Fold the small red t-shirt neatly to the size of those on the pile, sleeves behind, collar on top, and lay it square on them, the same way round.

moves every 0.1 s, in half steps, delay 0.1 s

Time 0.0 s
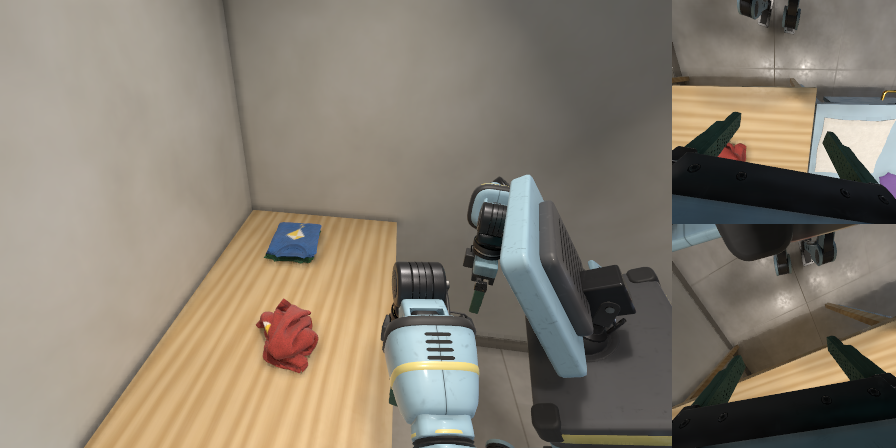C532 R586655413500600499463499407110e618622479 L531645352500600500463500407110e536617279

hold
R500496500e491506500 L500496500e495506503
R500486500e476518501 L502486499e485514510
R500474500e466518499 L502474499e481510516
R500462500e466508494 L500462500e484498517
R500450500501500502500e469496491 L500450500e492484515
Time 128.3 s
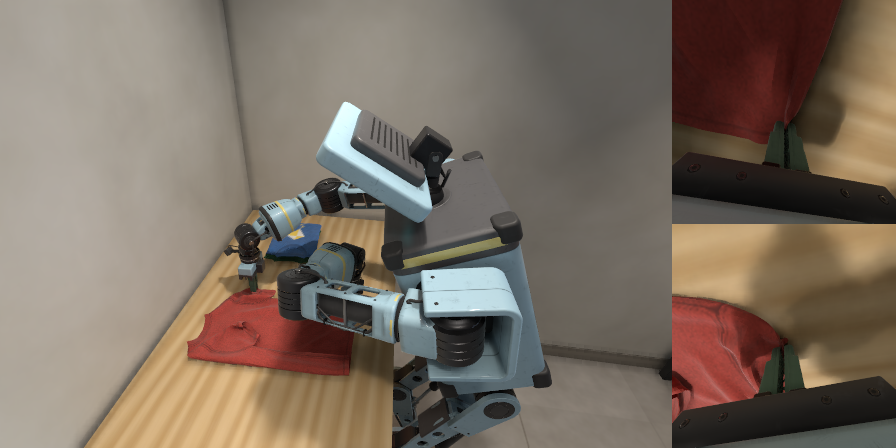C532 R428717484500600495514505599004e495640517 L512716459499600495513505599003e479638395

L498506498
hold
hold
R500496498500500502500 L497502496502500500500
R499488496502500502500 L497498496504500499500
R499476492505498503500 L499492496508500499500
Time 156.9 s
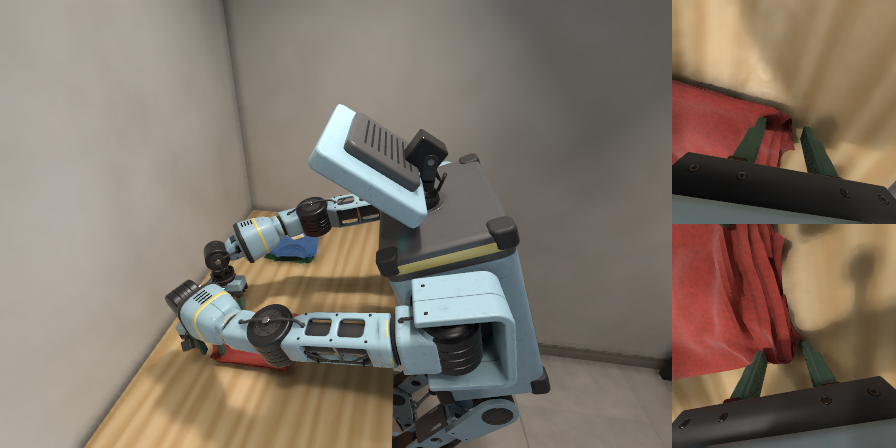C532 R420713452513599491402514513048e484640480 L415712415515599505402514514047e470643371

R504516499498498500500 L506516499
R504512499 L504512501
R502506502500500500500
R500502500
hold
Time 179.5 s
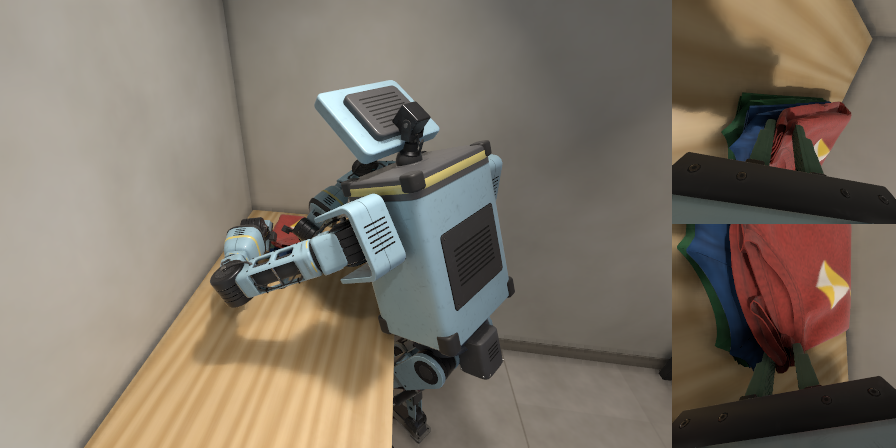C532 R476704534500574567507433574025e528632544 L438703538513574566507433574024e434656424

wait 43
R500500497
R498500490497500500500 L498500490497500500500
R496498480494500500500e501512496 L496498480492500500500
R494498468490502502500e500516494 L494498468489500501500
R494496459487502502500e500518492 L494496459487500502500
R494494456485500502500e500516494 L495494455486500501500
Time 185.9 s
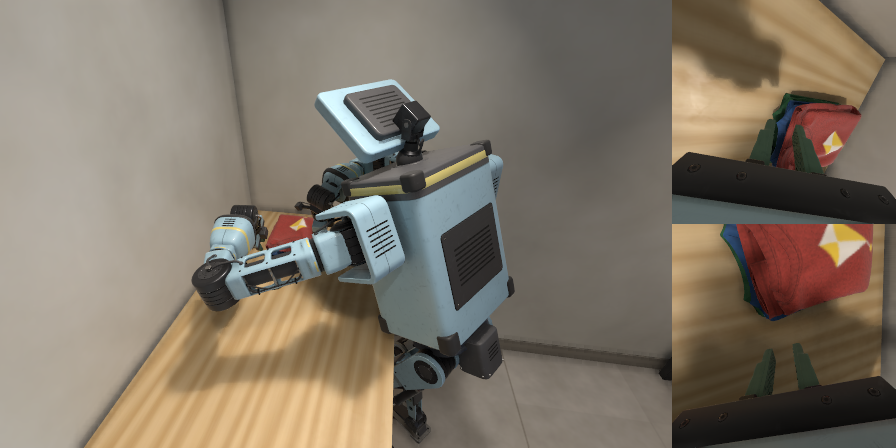C532 R489687523500595531515470594025e540626563 L432687512506586551508449586025e430642407

R532476515490504499500 L498480487504498504500
R532474515490504499500e530476532 L495478488504498504500
R531474517493504499500e528462528 L495478488504498501500
R532476515493504499500e531470528 L495478488504498501500
R532476515490504499500 L495476488503498503500
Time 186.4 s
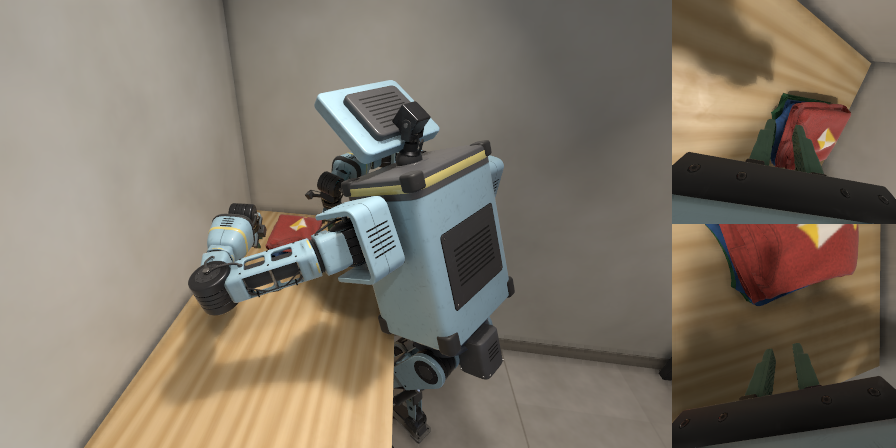C532 R498680527501597523519477596025e549620571 L431681509503584555508445583025e431639401

R532476515490504499500 L496480486503498503500
R532474515492504500500 L497478489504498504500
R530476514493504499500 L495480488
R525482512493502499500 L497484489504500501500
R518486510 L497488492
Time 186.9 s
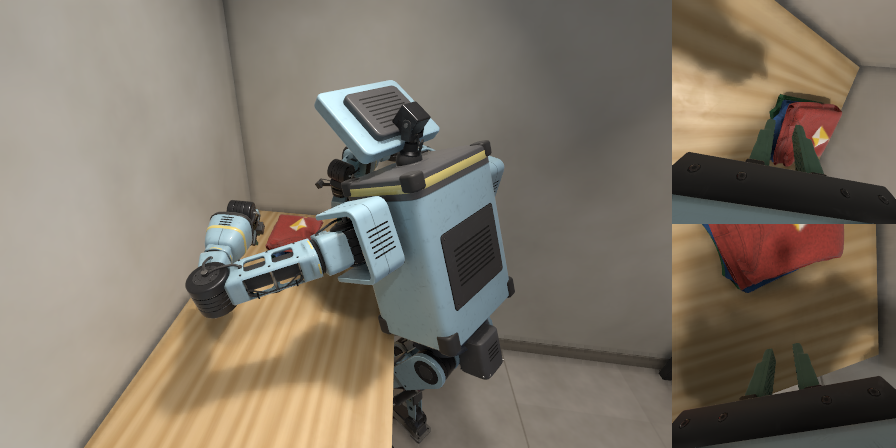C532 R506674531501599515522485596025e558618578 L430676505500582557508443582025e432637397

R509494505497502500500
hold
R500500500 L500500500500498500500
hold
hold
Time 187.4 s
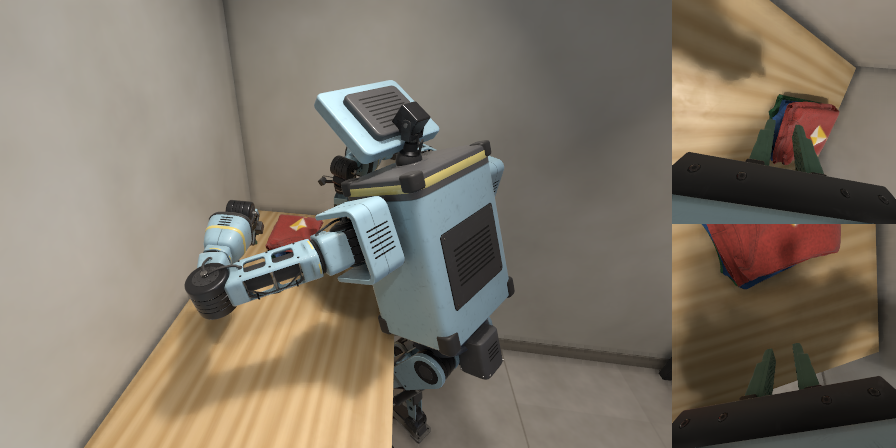C532 R507673532501599514523487596025e560618579 L430675505499582558507443581025e432636396

R489490506
R474480514500500506500
R458468519499500510500
R449460524501500511500
R443456527501500511500
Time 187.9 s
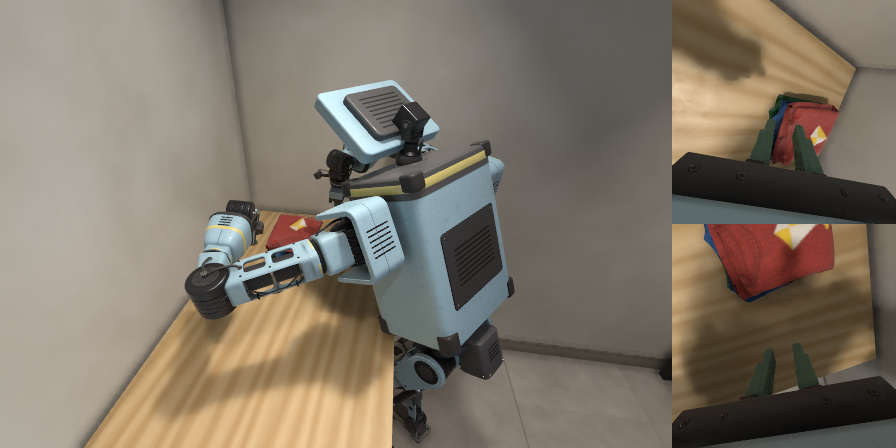C532 R499666536496599514524488596025e559615579 L430675505499582558507443582025e432636396

R442454528499500513500
R445454528499500513500
R445454528501500514500
R442454528501500514500
R442456528501500514500
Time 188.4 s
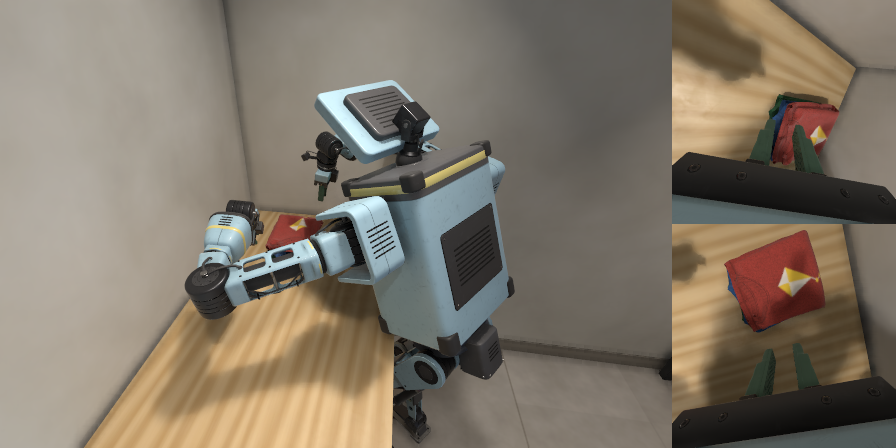C532 R483654544484598513525491596025e557610576 L430675505499582558507443582025e432636396

R443456527499500513500
R443454527499500513500
R443454527501500514500
R445456528501500514500
R443454527501500514500
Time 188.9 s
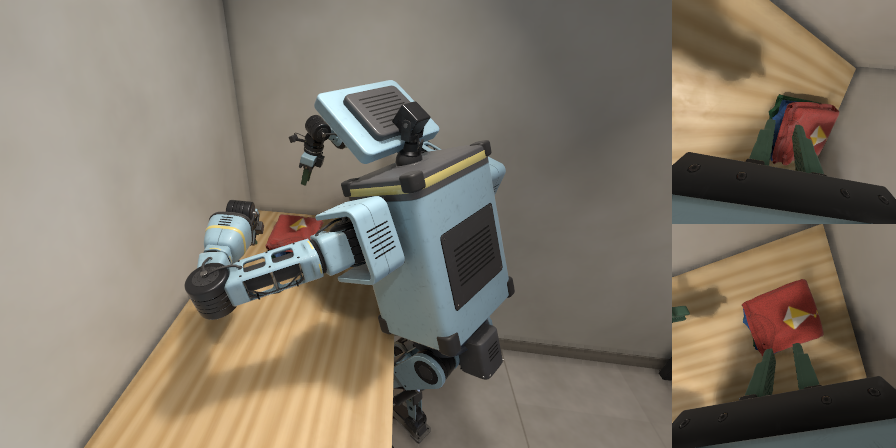C532 R468641551472595513526494596025e552606572 L430675505499582558507443582025e432636396

R446456527499500513500
R454464521499500510500
R467474516500500508500
R483486509
hold
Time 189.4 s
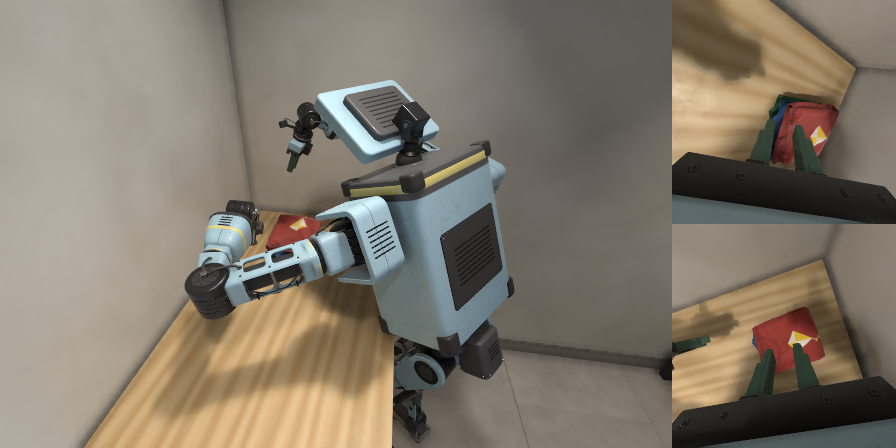C532 R458633557465593513526496596025e548603568 L430675505499582558507443582025e432636396

R500500500
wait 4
R500500497
hold
hold
hold
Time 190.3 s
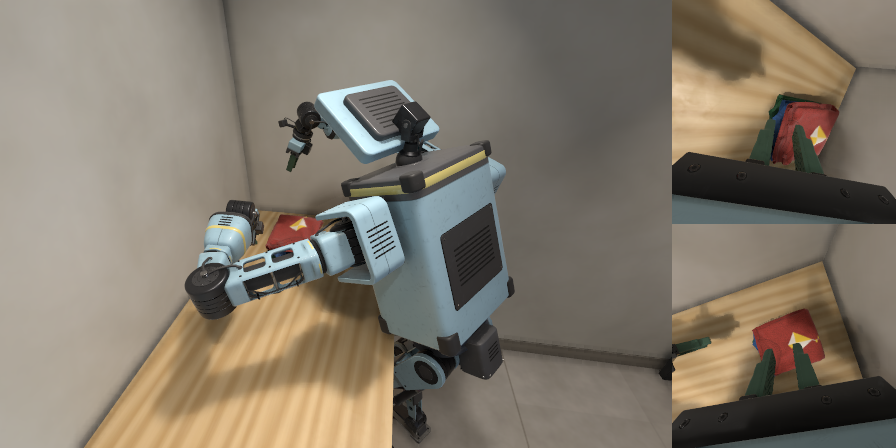C532 R457633556465593513526496596025e548603568 L430675505499582558507443581025e432636396

R500500500500500500540 L500494497500500500540
R501498499500500500540 L500486492500500500540
R503494500500500500540 L501478484500500500540
R503490500500500500540 L500472479500500500540
R504490498500500500540 L500468476500500500540
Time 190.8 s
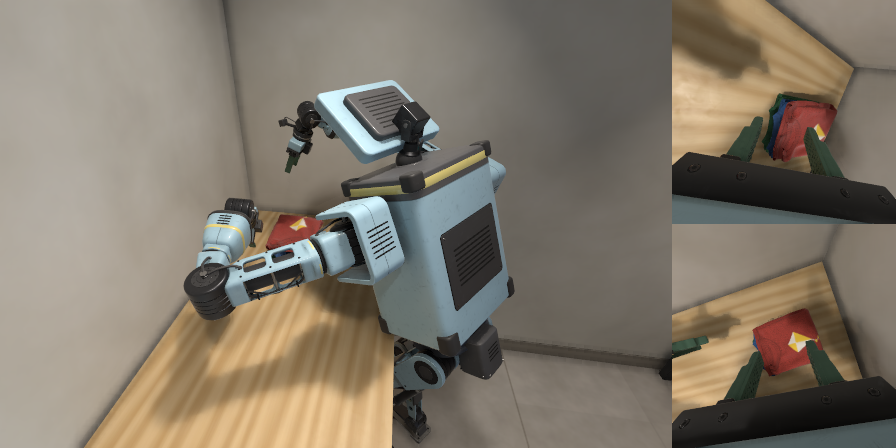C532 R458632556465593513526496596072e548602568 L430671502499582558507442581070e432634393

R504490498500500500538 L500464476500500500540
R504492498 L502466477
R504492498 L500470479
R503494500 L499476483
R501494501 L499484489
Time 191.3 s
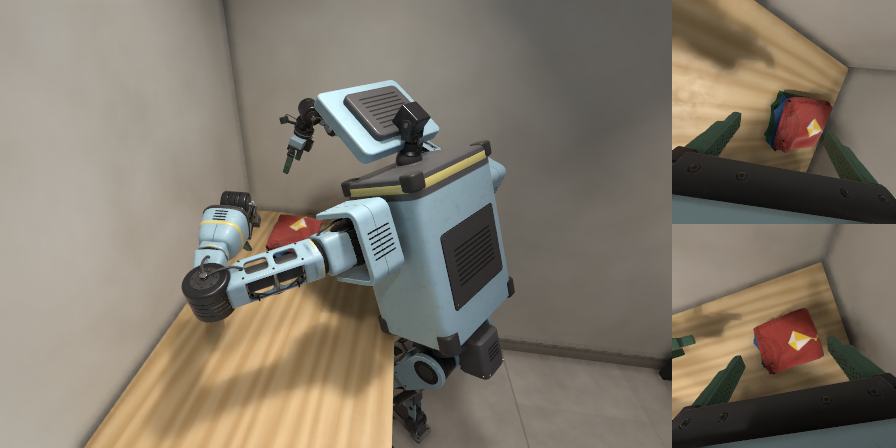C532 R459629556464593513526496596110e549601568 L430662496499582558507442581110e434630387

L500492494
hold
hold
hold
hold
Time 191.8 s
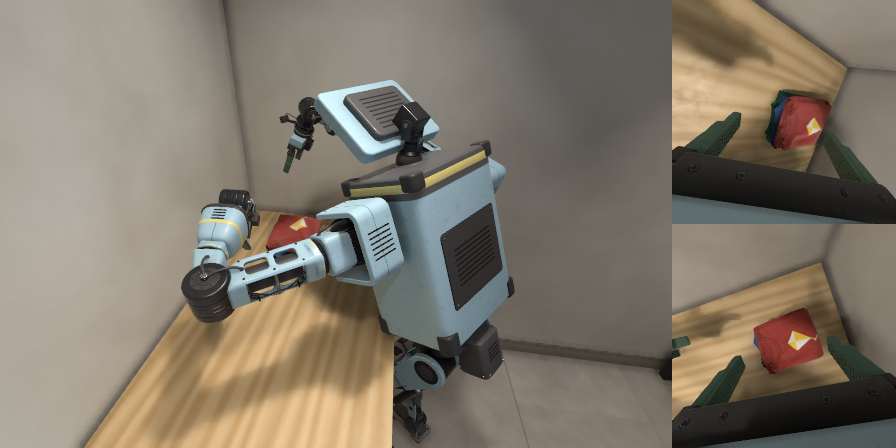C532 R459629556465593513526496596110e549601568 L430661495499582558507442581110e434629387

hold
hold
hold
hold
hold
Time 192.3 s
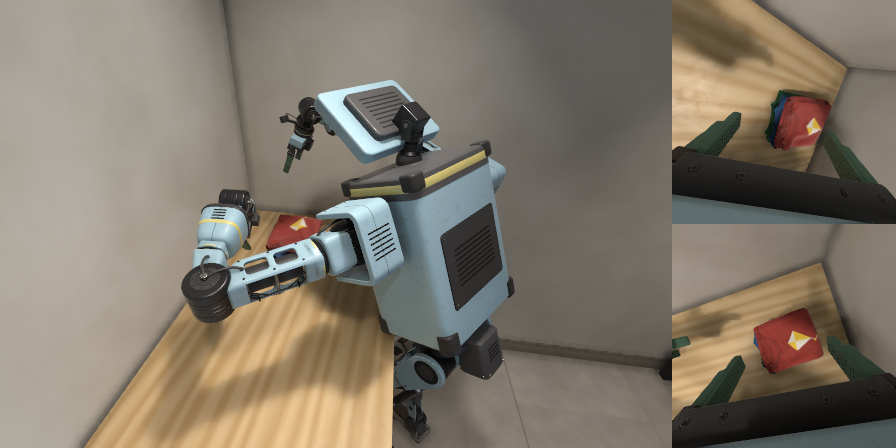C532 R459629556465593513526496596110e549601568 L430661495499582558507442581110e434629387

done
